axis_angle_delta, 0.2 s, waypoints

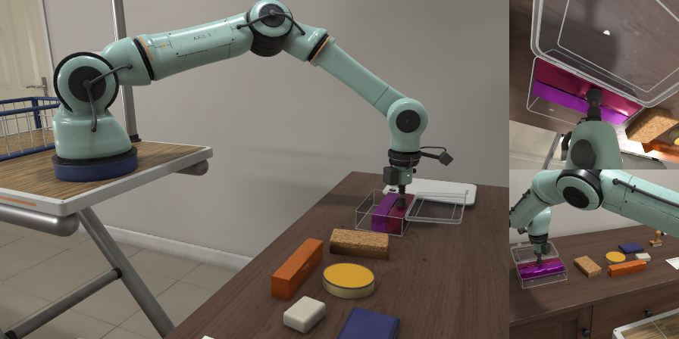R 837 279 40, 0 1 -100, 67 -74 -1, 0. Camera 996 -682 395, -47 84 -27, 88 48 -3

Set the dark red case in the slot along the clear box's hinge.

position: 0.1 0.0 0.0; rotation: 1.00 0.05 -0.07 0.1; gripper: 4.0
